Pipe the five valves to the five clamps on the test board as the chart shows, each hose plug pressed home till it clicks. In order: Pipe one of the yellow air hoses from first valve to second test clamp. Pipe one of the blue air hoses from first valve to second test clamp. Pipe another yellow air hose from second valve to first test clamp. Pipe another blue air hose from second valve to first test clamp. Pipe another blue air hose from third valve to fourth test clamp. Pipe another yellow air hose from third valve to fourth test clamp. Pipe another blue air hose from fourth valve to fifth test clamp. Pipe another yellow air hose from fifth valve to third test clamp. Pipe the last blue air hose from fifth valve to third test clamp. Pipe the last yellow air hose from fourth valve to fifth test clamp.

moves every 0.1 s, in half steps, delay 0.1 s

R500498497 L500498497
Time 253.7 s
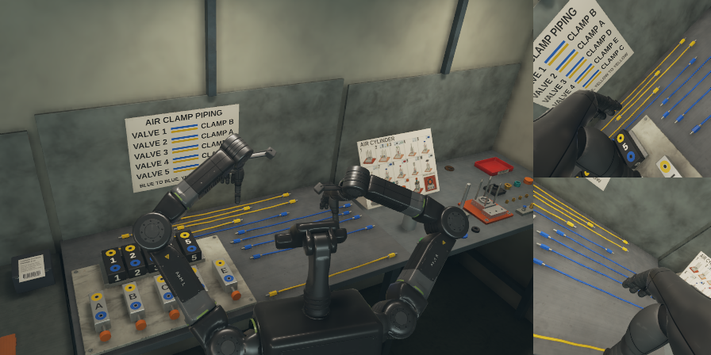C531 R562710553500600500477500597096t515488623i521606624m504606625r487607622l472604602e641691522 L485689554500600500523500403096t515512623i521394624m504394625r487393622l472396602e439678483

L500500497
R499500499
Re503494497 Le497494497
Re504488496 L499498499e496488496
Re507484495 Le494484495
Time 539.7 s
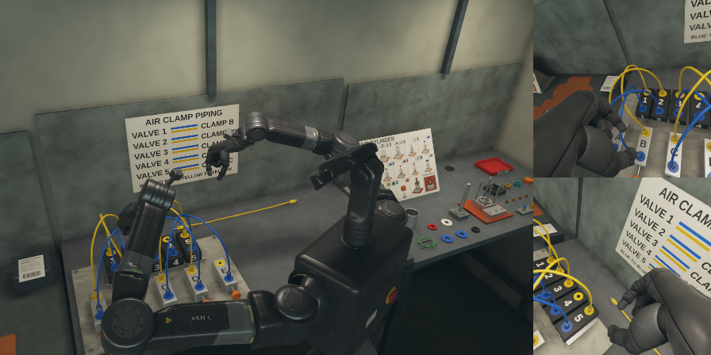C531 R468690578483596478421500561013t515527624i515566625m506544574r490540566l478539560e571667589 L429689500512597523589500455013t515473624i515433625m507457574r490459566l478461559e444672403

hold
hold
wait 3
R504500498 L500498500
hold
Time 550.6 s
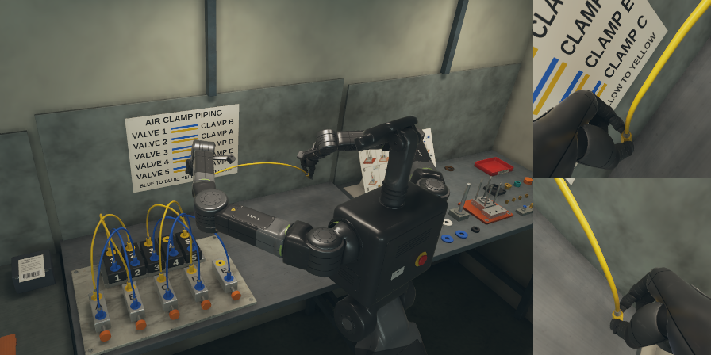C531 R554722641512599507449500586001t515537624i516559626m507545562r490543556l478542550e639675625 L450722614486599498513500401001t515463624i516440626m507455562r490457556l478458551e472681514

R521458465482496529500t502528487i506471486e565498491 L538460499504512466500e506498511
R522462466482496529500t502524489i505474488e564500488 L540460498504514466500e507496517
R521464468480496528500t501520492i504478491 L541464496501514466500
R519468466480496528500t500516494i503481493 L541466496501514466500
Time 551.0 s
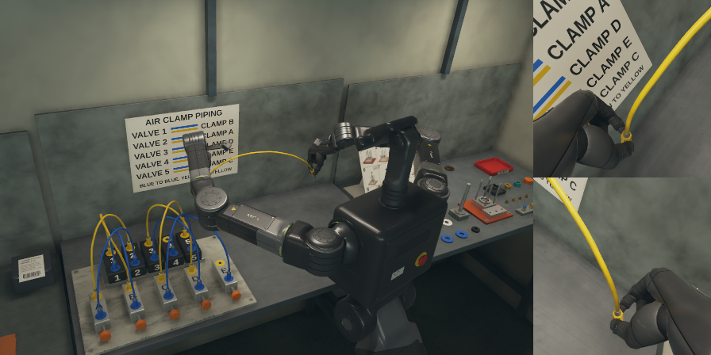C531 R558714633491599494447500585001t515536624i516559626m507545562r490543556l478542550e652675623 L459714614511599500503500400001t515463624i516440626m507455562r490457556l478458551e473681516

R519472466480496528500t500515495i503483494 L544472496501512466500
R519476466480496528500 L542476495499512465500
R518478468480496528500t500518494i503482493 L545480495498514466500
R518482468480498528500t501516494i503483494 L545484495498514466500
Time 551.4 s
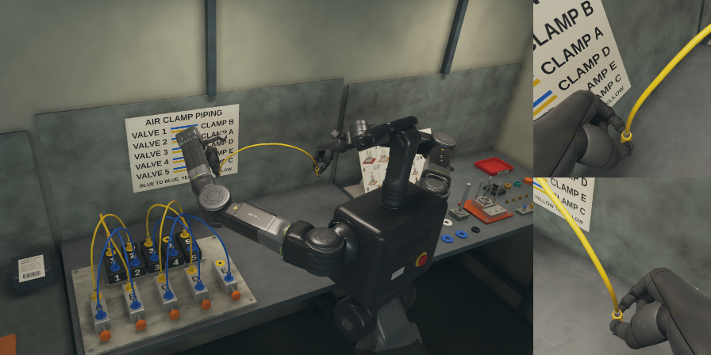C531 R561709626472594481445501583002t515535624i516559626m507545562r490543556l478542550e665678619 L468708613535594498494500400001t515463624i516440626m507455562r490457556l478458551e475681519

R518488465480498528500 L546488493497512465500
R517492467480496528500 L545490492495512466500
R514494472484496524500 L539492492497510473500
R510494480490498518500 L528496493499508480500
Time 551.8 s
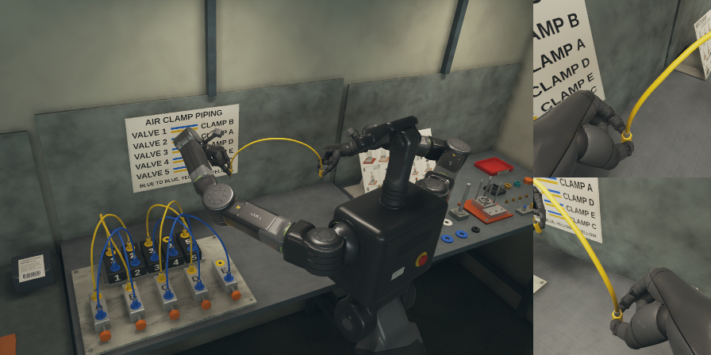C531 R563706619454583468443500582002t515536624i516559626m507545562r490543556l478542550e677681614 L479706612555583491485500401001t515463624i516440626m507455562r490457556l478458551e478683524

R505496488495498509500 L514498494499504489500
L503498497498502496500
hold
L500498497500500500500
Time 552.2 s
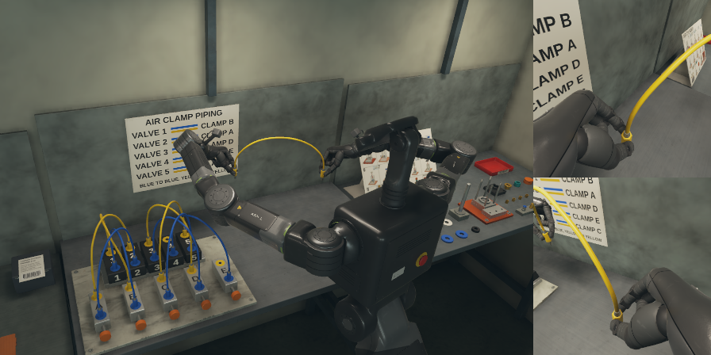C531 R564706617450579465442500582002t515536624i516559626m507545562r490543556l478542550e681682611 L482706612561579489482500402001t515463624i516440626m507455562r490457556l478458551e479684526

hold
hold
hold
hold
R498498496
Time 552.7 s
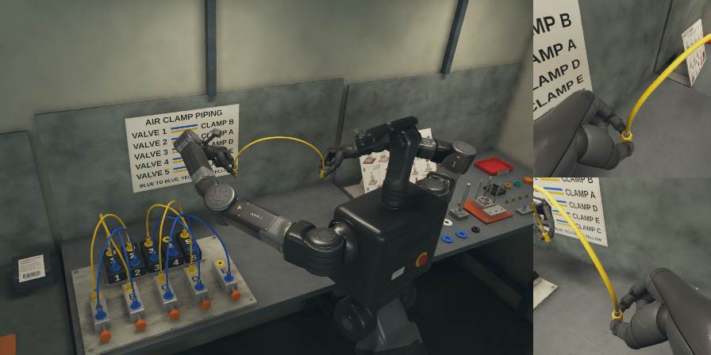C531 R564706617450579464442500582002t515536624i516559626m507545562r490543556l478542550e681682611 L482706612561579489482500402001t515463624i516440626m507455562r490457556l478458551e479684526

hold
R498496496 L498498496
R498496496
hold
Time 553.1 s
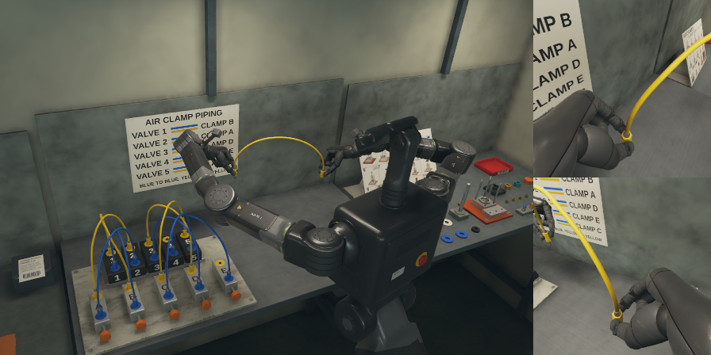C531 R564706617450579464442500582002t515536624i516559626m507545562r490543556l478542550e681682611 L481706612561579489482500402001t515463624i516440626m507455562r490457556l478458551e479684526

hold
hold
B500501499
B499506497
B499514494
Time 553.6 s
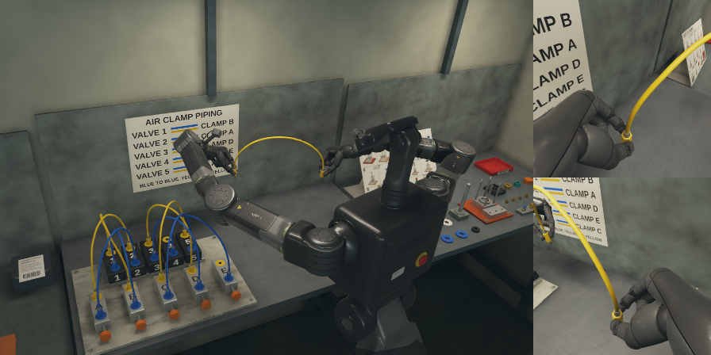C531 R564706617450579465442500582002t515536624i516559626m507545562r490543556l478542550e681682611 L481706612561579488482500402001t515463624i516440626m507455562r490457556l478458551e479684526

R497496492500500500500 B499521491
B498528489
B497534486
R500498497 B497541483
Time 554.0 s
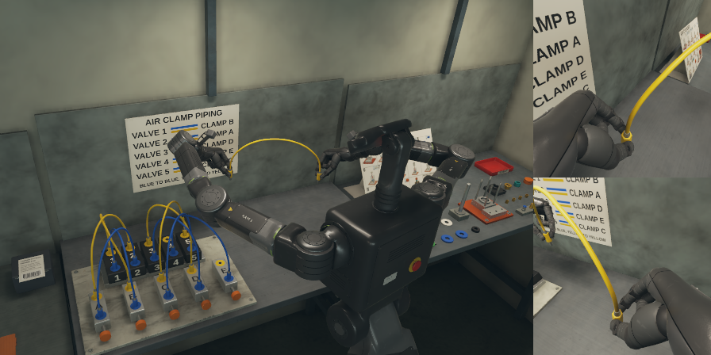C531 R559706611449579466445500583002t515536624i516559626m507545562r490543556l478542550e676682604 L477706608560579487479500402001t515463624i516440626m507455562r490457556l478458551e473684523

B497546480
B496552478
B496556476
B496560475
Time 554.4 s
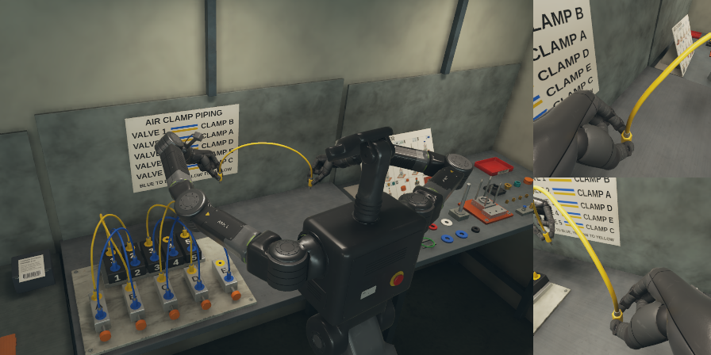C531 R550706599447579469450500587002t515536624i516559626m507545562r490543556l478542550e667682585 L468706601559579483473500404001t515463624i516440626m507455562r490457556l478458551e459684517

B496563474
B496566472
L500498497 B496567471
B496569471
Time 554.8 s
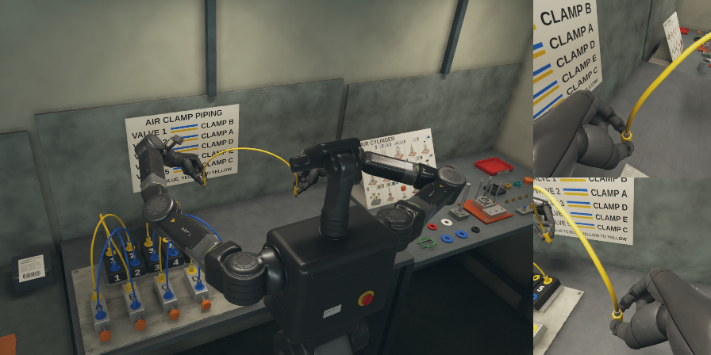C531 R536706584444579474457500590002t515536624i516559626m507545562r490543556l478542550e652682561 L454706593558579478465500406001t515463624i516440626m507455562r490457556l478458551e440684510

B496569471
B496568471
B496567472
B496566472
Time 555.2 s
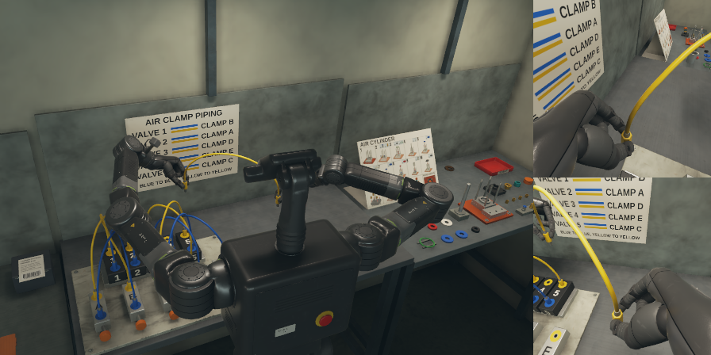C531 R520706570442579479465500594002t515536624i516559626m507545562r490543556l478542550e634682536 L439706586556579473457500410001t515463624i516440626m507455562r490457556l478458551e418684504

B496563473
B496559475
B496555477
B497551479
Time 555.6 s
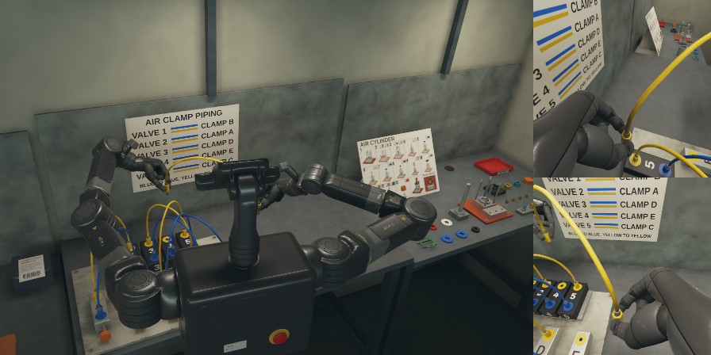C531 R504706558441579483473500596002t515536624i516559626m507545562r490543556l478542550e615682515 L424706580553579469450500413001t515463624i516440626m507455562r490457556l478458551e397684501

B497545481
B497539484
B497533486
B498527488
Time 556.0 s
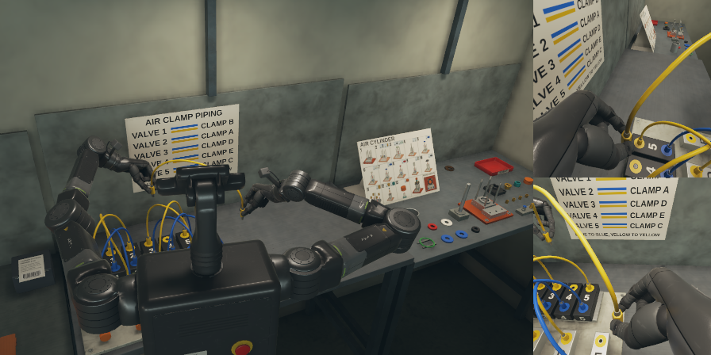C531 R492706550440579487478500598002t515536624i516559626m507545562r490543556l478542550e599682501 L414706577552579466445500416001t515463624i516440626m507455562r490457556l478458551e381684499

B499520491
B499513494
B499506498
hold
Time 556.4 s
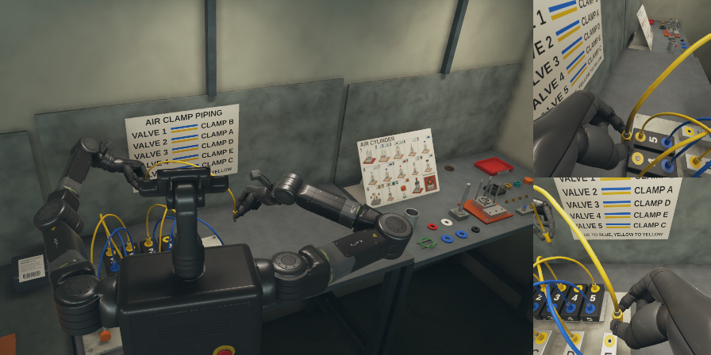C531 R487706547440579488481500598002t515536624i516559626m507545562r490543556l478542550e592682494 L410706576551578465443500418001t515463624i516440626m507455562r490457556l478458551e374684499

hold
hold
hold
hold
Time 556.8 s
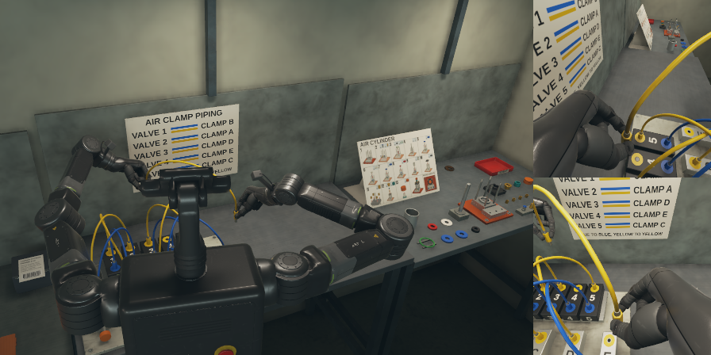C531 R488706547440579488481500598002t515536624i516559626m507545562r490543556l478542550e592682494 L411706576551579465443500418001t515463624i516440626m507455562r490457556l478458551e373684499

hold
hold
hold
hold
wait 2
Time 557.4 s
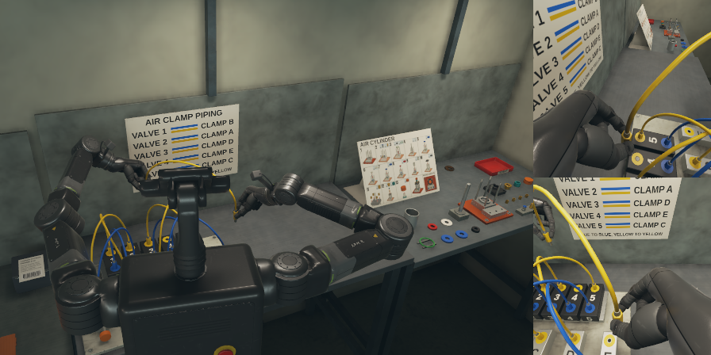C531 R488706547440579488481500598002t515536624i516559626m507545562r490543556l478542550e592682494 L410706576551579465443500418001t515463624i516440626m507455562r490457556l478458551e373684498

hold
R500500497 L500500497
R500516497 L500510497
R500536497 L500526497
R501558496 L500544497
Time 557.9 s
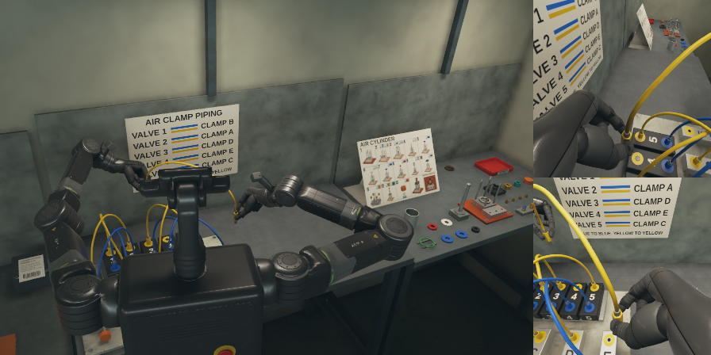C531 R488708547440579488481500598002t515536624i516559626m507545562r490543556l478542550e592682493 L411707576551579465443500418001t515463624i516440626m507455562r490457556l478458551e373685498

R501574496500502500500 L501558496
R496584496 L504566496
R489584498503502500500 L511570494
R476578503 L524568492501500501500
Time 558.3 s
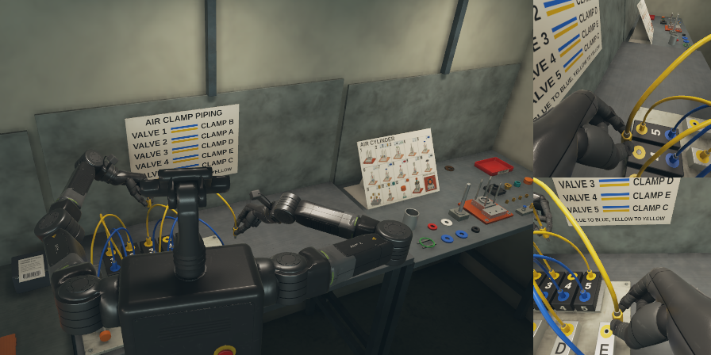C531 R488724547440579488481500598002t515536624i516559626m507545562r490543556l478542550e593686492 L412720576551579465443500418001t515463624i516440626m507455562r490457556l478458551e372691497

R462572506 L536566489503500503500
R452564508503500500500 L546564488e495538488
R452558508t500518494i503482493 L549564487501500501500
R461552505t501521492i504478491l500500501e467530534 L540558488501500501500
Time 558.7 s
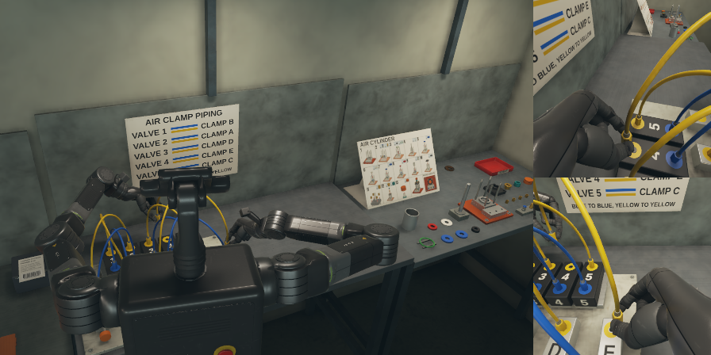C531 R480739549440579490481499598002t515536624i516559626m507545562r490543556l478542550e588693499 L420734574549580466443500418001t515463624i516440626m507455562r490457556l478458551e372700495

R473548503501502499500t500516494i502483494 L526550491
R487538502 L511540494501498501500
R496530499t506514495 L504530496
R499514499t509515495 L500514497
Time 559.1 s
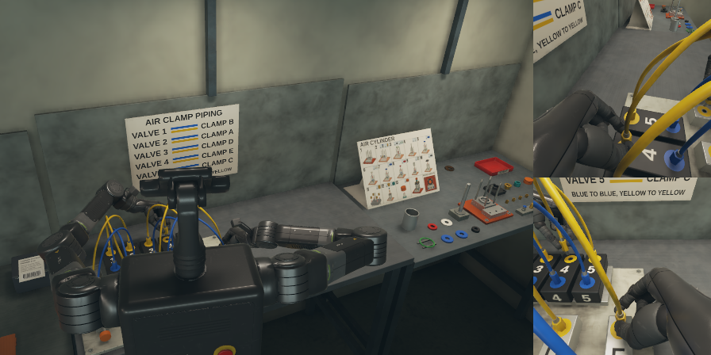C531 R476749550440579490482498598000t509537623i516558626m507546562r490543556l478542551e583699504 L424745573549581466443500418001t515463624i516440626m507455562r490457556l478458551e373707494

R500504497t509516495i503485494 L500504497
hold
hold
hold
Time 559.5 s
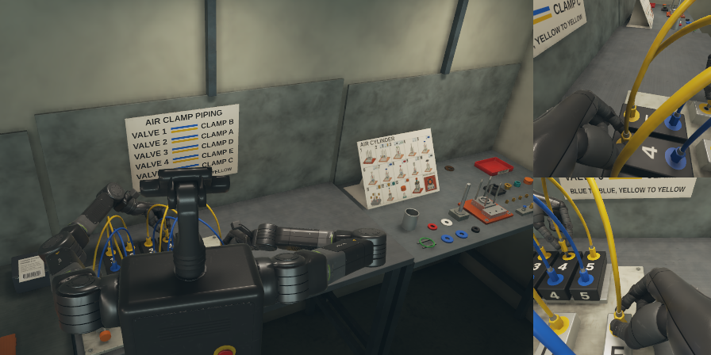C531 R476751550440579491482498598001t515536624i516558626m507546562r490543556l478542551e582700504 L425747573549581467444500417001t515463624i516440626m507455562r490457556l478458551e373708494

hold
hold
L497496497500488500500
L497496495500474500500
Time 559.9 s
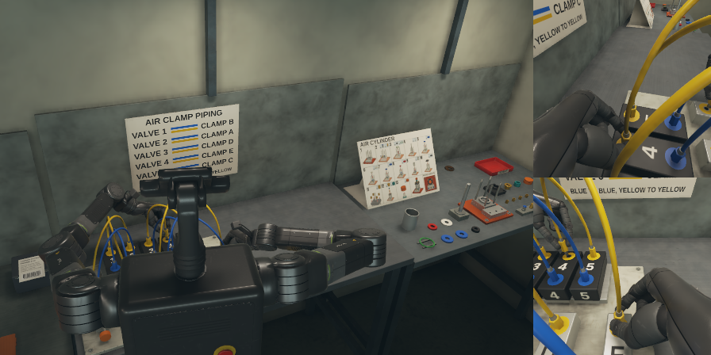C531 R476751550440579491482498598001t515536624i517558626m507546562r490543556l478542551e582700504 L425746573549581467444500417001t515463624i516440626m507455562r490457556l478458551e373708494

L495498493500466500500
L498498493500468500500
L500498494501480499500
R499498499
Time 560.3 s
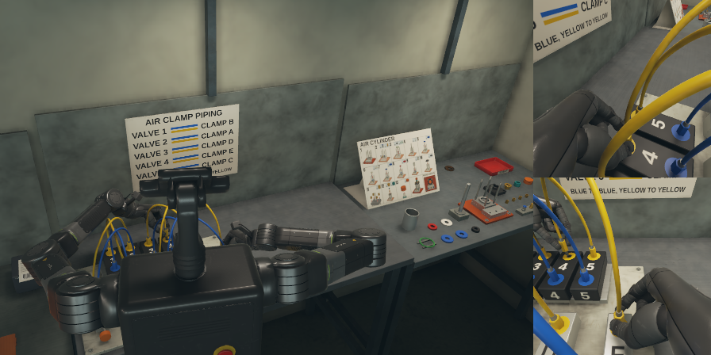C531 R476751550440579491482498598001t515536624i517558626m507546562r490543556l478542551e582700504 L424746572555581478464500407001t515463624i516440626m507455562r490457556l478458551e365710487

hold
L499498499
hold
L499498499
R499498499 L500500500
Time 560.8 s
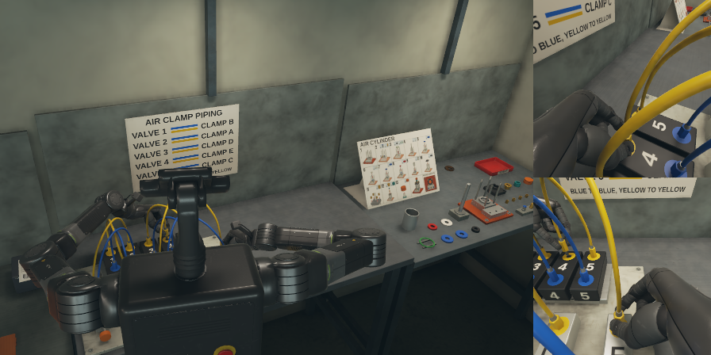C531 R476751550440579491482498598001t515536624i517558626m507546562r490543556l478542551e582700504 L425746573556581479465500406001t515463624i516440626m507455562r490457556l478458551e364710486

R499502501 L500504500
R499506501 L500508500
R500508497504500498500 L500508497500500503500e500494503
R498506493508500497500 L503504497502500507500
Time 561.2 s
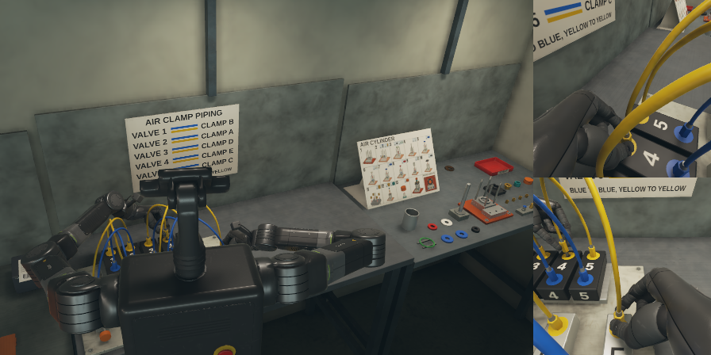C531 R475752551440580491482498598001t515536624i517558626m507546562r490543556l478542551e582700504 L425748573555581479465500406001t515463624i516440626m507455562r490457556l478458551e364711486

R498502493508500497500 L503498497502500507500
L501498496502500504500
hold
R499498499
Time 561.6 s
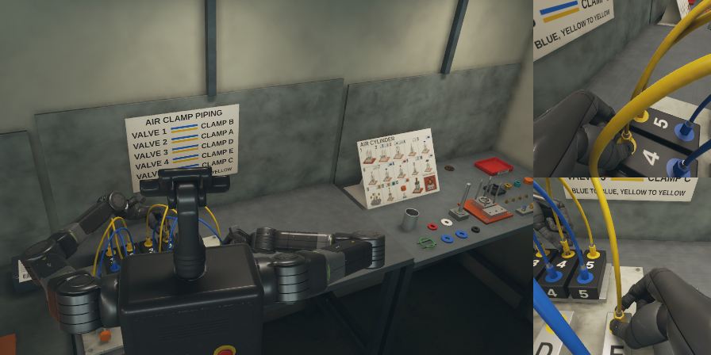C531 R475753550442581494482494598001t515536624i517559626m507546562r490543556l478542551e582702504 L425748573552583480465500407001t515463624i516440626m507455562r490457556l478458551e364709487

hold
R499500499 L499500499
R500506497501500499500 L499506499499500501500
R500512497501500496500 L500512497497500503500
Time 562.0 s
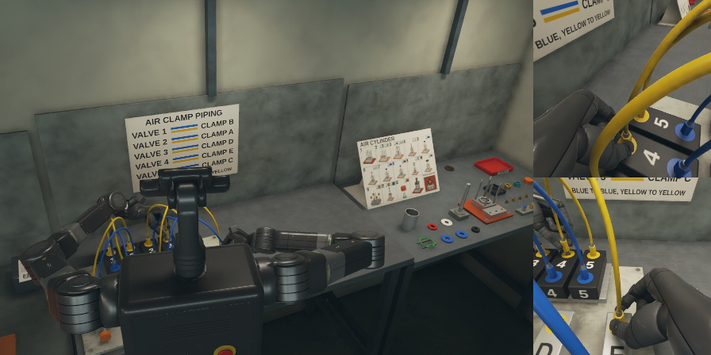C531 R475753550442581494482494598001t516536624i517558626m507546562r490543556l478542551e582702504 L425748573552583480465500406001t515463624i516440626m507455562r490457556l478458551e364709487

R500514497t502519493i502484494 L500514497t502482494i503520493
R500516497t501522491i502481492 L500514497t501479492i503523491
R500516497t501525490i503477491 L500514497499500501500t502475490i504526489
R501514499t502527488i505474489 L500512497t502472488i505528487
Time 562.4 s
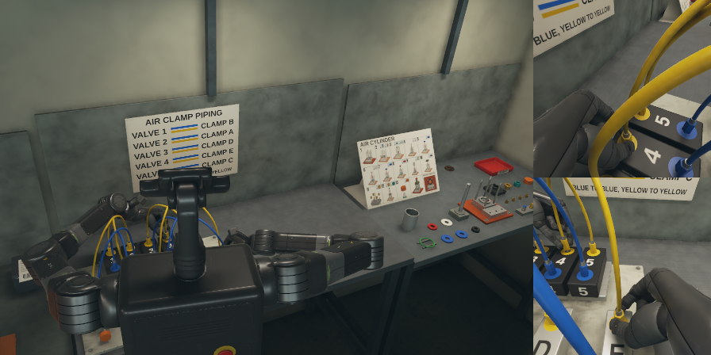C531 R475755550443582495482493598001t516537624i516559626m507546562r490543556l478542551e581703504 L425750573552583480465499406001t516463625i515440626m507455562r490457556l478458551e365709487

R503516497t503530486i506471486 L500512494t502469486i506531485
R503520497t502532484i505467483 L500514494t502467483i507534482
R503528497t502531484 L498516496
R504534496 L498520496
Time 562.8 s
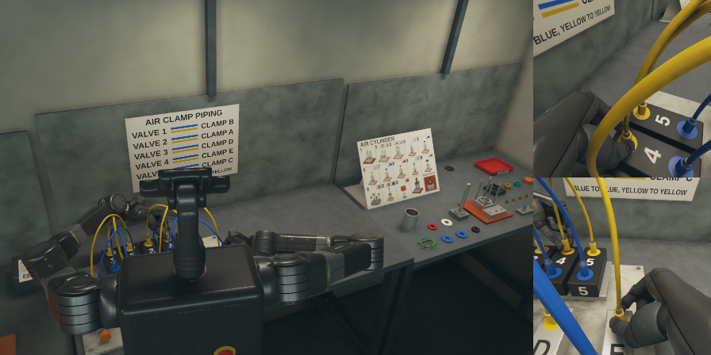C531 R475755550442581495482492598000t517538624i516559626m507546562r490543556l478542551e581703504 L425750573552583480465499406000t517462624i516440626m507455562r490457556l478458551e365710487

Rt502530485i507466482 L498526496
R504530498 L498534496
hold
hold
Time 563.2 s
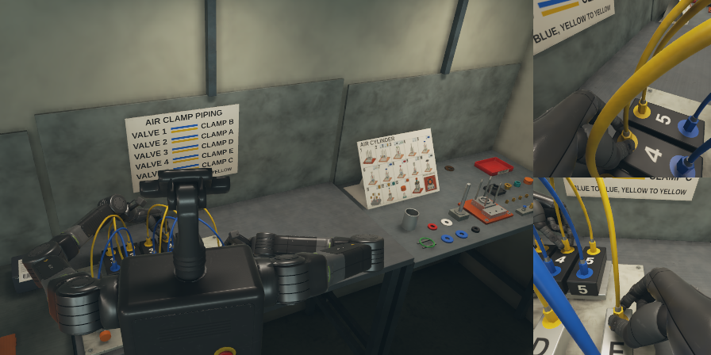C531 R475756550442581496482492598000t521539623i516560626m507546562r490543556l478542551e581704504 L425752573552583481465500406000t518462624i516440626m507455562r490457556l478458551e365710487

hold
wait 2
R499512499
R497502497
R498502496502500504500
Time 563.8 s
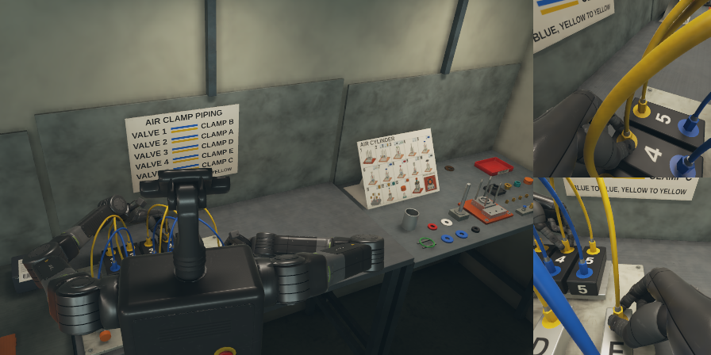C531 R475756550442581496482492598000t521539623i516560626m507546562r490543556l478542551e581704504 L425752573552583481465500406000t518462624i516440626m507455562r490457556l478458551e365711487

R503504494508500512500
R503504494506500511500
hold
R497504497
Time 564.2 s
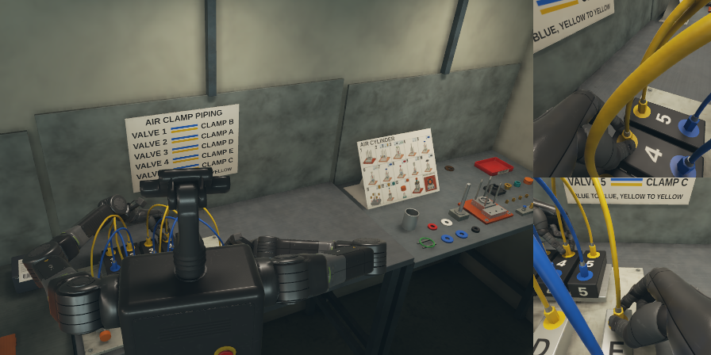C531 R476756550438578499482488598000t520539623i515560626m507546562r490543556l478542551e583706501 L425752573552583480465500406000t518463624i516441626m507455562r490457556l478458551e365711487

hold
hold
R497504497496500499500
hold
R497506497497500497500
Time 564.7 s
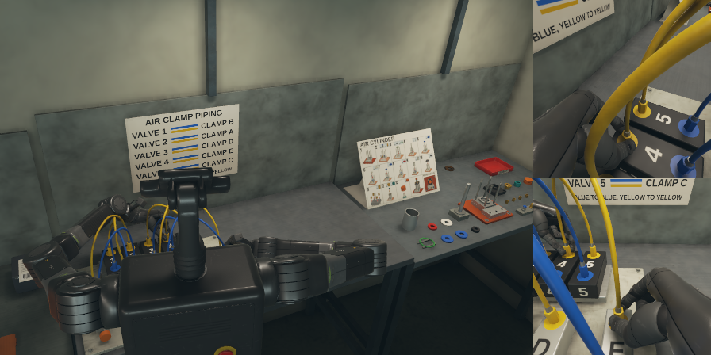C531 R476756550437578498483488598000t519539623i515560626m507546562r490543556l478542551e583706501 L425752573552583480465500406000t518463624i516441626m507455562r490457556l478458551e365711487

hold
R498508496
R498510496
R500512497
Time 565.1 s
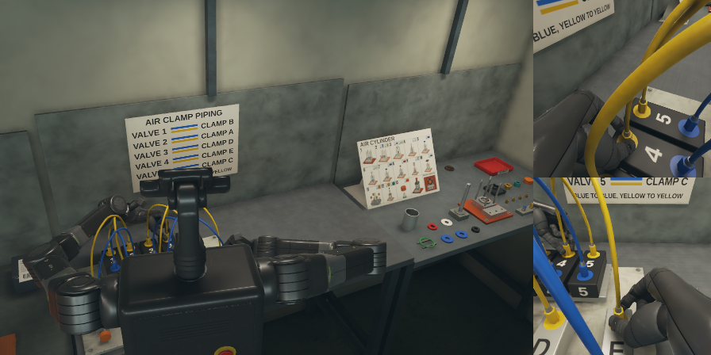C531 R476756550438578498483488598000t520539623i515560626m507546562r490543556l478542551e583705501 L425752573552583480465500406000t518463624i516441626m507455562r490457556l478458551e365711487

R500516497
R500518497
R498522496
R500528494
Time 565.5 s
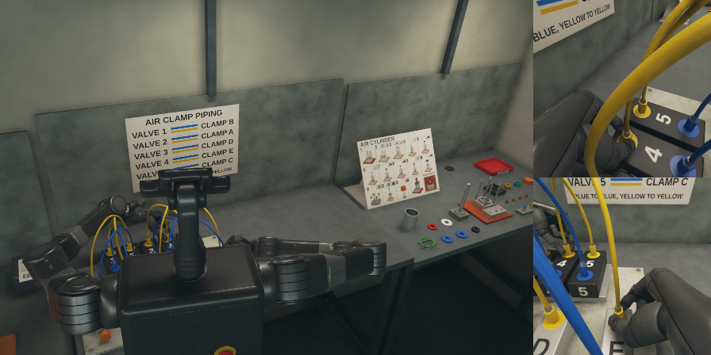C531 R476756550438578498482488598000t520539623i515560626m507546562r490543556l478542551e583706501 L425752573552583481465500406000t518462624i516441626m507455562r490457556l478458551e365711487

R503536494
hold
hold
hold
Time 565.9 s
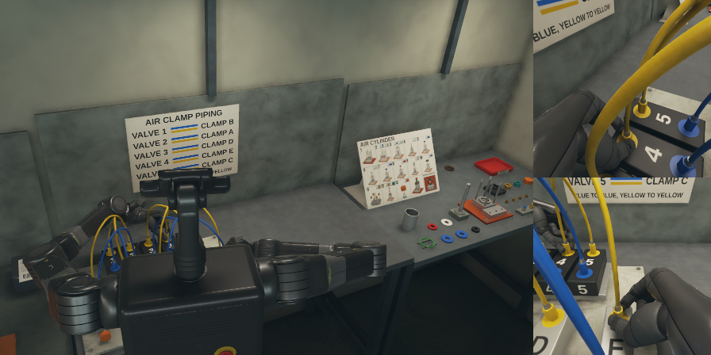C531 R476757550437578499482487598000t521540623i516560626m507546562r490543556l478542551e583707501 L425752573552583481465500406000t518462624i516441626m507455562r490457556l478458551e365711487

R498520496t499515494i503481493e497498506 L497518495t501483493i503518493
R498512496t499500500i500499500 L498512496t500499500i500501500
R497506497t500499500i500501500 L497504497t500501500i500499500
R497500497t500498500i500501500 L497500497t499502500i499499500
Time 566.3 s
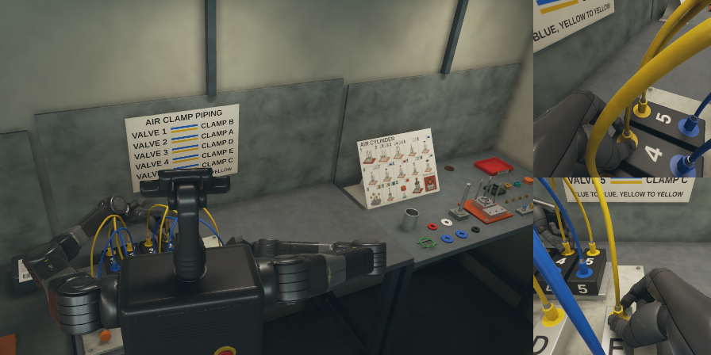C531 R476758550438578498483488598000t521539623i515562627m507546562r490543556l478542551e583706501 L425752573551583480465499406002t519463624i516439626m507455562r490457556l478458551e365711487

R497494497t500498500i500501500 L498494496t500502500i500499500
R500494497497500500500t500498500i500502500 L497494497t500503500i500499500
R511492499493500499500t498490501i500507499m500499504r500498503l501498502 L486492501t499509500i500493499m500502503r500501504l500502503
R527486503489500498500t496484501i500512498m500500505r500499503l500499502 L475484504503500500500t498514500i499487498m500502507l500501503
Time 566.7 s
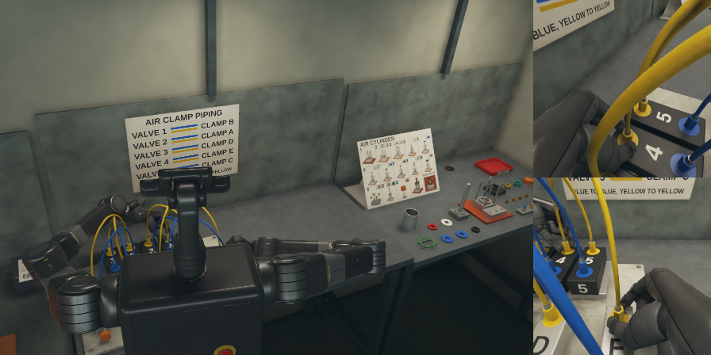C531 R476757550438578496482491598004t521536623i515564627m507546562r490543556l478542551e583705502 L424752573551583479465498406006t518466624i516436626m507455562r490457556l478458551e365710487

R542466498486500498500t495486501i500510499m500499504r500498506l500499504 L460464502504500498500t497514500i499487499m499501509r500502507l501502506
R551442492489500498500i500505500m500499508r500499503l500499503 L450442496t497512500i499494500m499499507r500500504l501501503
R550426483t498496500r500500502l501498505 L446422489t497509499m499499505r500499503
R544418478t499498500r500500502 L448414483i500502500m500500503r500500502l500500502e467456486
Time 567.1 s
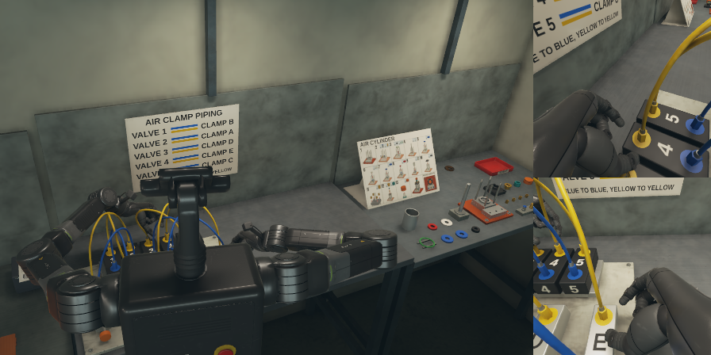C531 R485749549439579490483499599023t516521624i515575625m507544570r490541561l478540555e588696498 L416744574551584481465500406025t516480624i515424625m506456571r490459563l478460556e362708486

R536414478499500499500t499499500m499500502l501499503 L452408484m500500502
R526408483r500500502 L460406485501498501500
R515408492500500497500r500500502l501500501 L475404486500496503500r500501501l500500501
R507410495500502494500r500500502 L485400487502494504500t500498501m500500501r500501501
